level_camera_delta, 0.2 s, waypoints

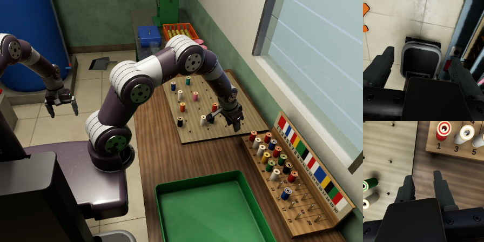R 257 740 772, 33 92 20, 53 0 -85, 34. L -513 807 887, 0 100 0, 98 0 21, 94. Base. Camera 862, 3 68 73, 100 -5 0

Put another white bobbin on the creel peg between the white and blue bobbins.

R460503540499487503500 B500500500
